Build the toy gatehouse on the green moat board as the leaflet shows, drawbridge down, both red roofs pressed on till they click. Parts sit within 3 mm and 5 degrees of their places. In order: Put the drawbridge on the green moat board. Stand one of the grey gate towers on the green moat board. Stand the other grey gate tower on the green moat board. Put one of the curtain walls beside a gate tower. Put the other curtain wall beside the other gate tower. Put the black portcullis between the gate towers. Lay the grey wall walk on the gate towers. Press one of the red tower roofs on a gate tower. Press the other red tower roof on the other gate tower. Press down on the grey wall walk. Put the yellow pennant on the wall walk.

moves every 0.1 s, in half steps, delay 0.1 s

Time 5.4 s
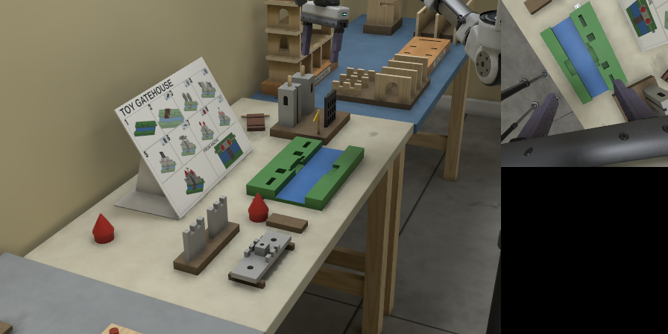C526 R536630655488599489427498568078e614597713

R470508545497538505500e507518509
R470508545497536507500
R472508545497536507500
R472508545497538507500
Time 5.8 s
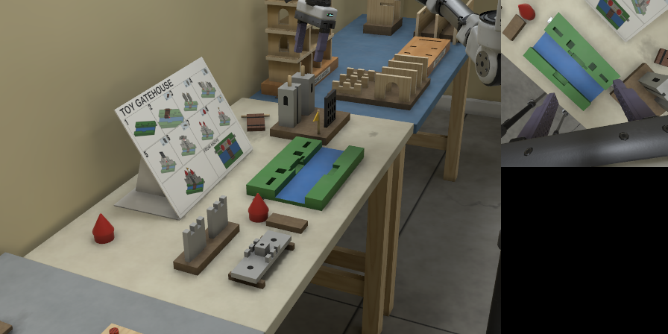C526 R530632665481598491449498586078e616600715

R471510547497538507500
R471510547497538507500
R473510547499538506500
R473512547499536506500
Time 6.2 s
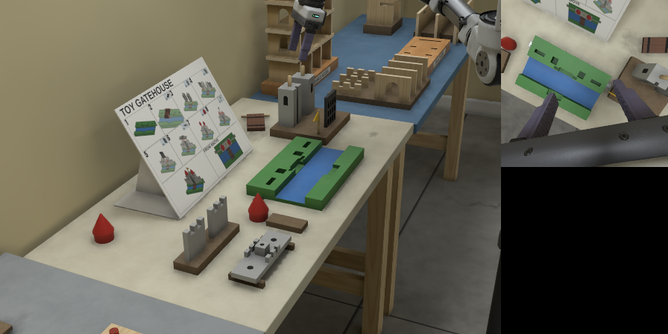C526 R523634677474597495480499598078e619599716

R473514547499536506500
R473514547499538506500
R475514546501538506500
R474516544501538506500
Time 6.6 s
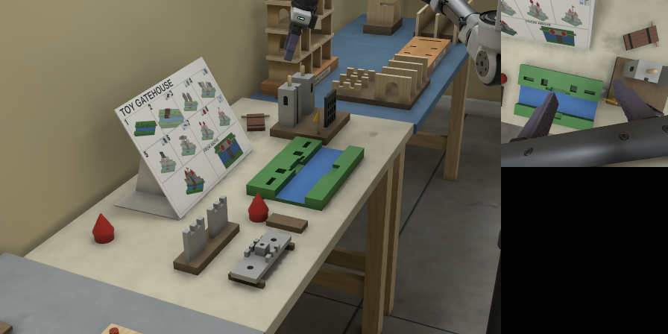C526 R517637687470595503508499600078e619599716

R475518546501538508500
R475518546501536508500
R475520546503536506500
R477520546503538506500
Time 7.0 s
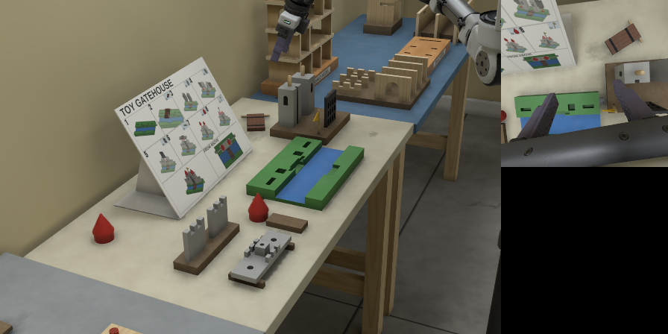C526 R512641697467594513535500594078e618599715

R477522546503538506500e483508496
R479524546503538506500
R478526544503538506500
R480526543505536505500
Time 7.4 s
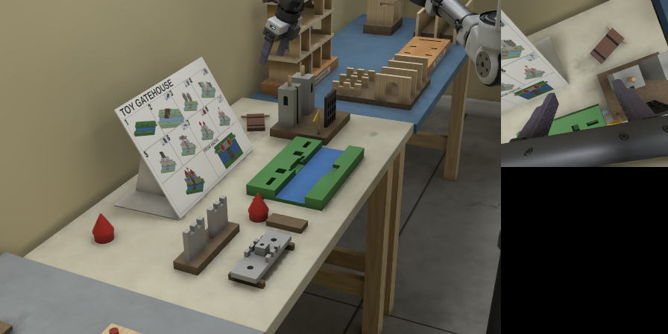C526 R507647707469592524560500580078e614600714

R482528543505536505500
R482528543505538505500
R482530539505538503500
R484534539505538503500
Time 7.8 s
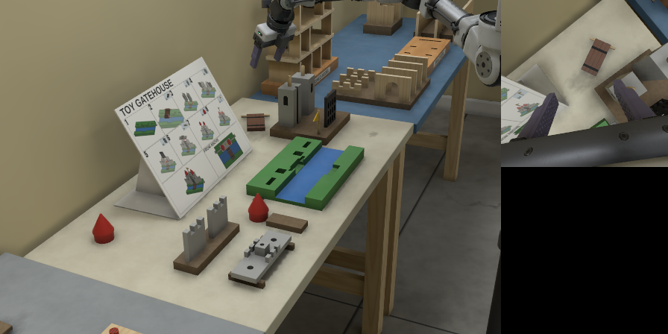C526 R503652715473590534578500563078e609601712

R486536539505538503500
R488536538505538503500
R489538536507536503500
R491538534507536503500
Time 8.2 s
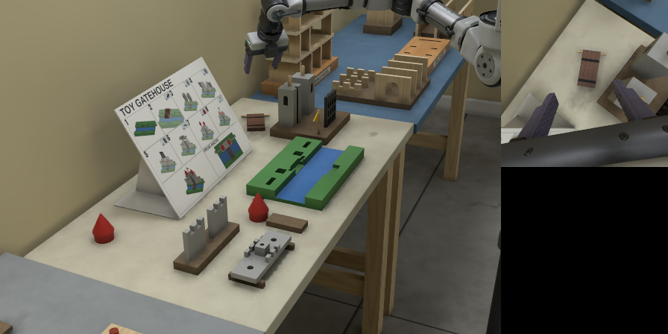C526 R500659724482588543593500538078e601604710

R491542532506538501500
R491548532506536501500
R491560534504528501500
R492572538504520501500
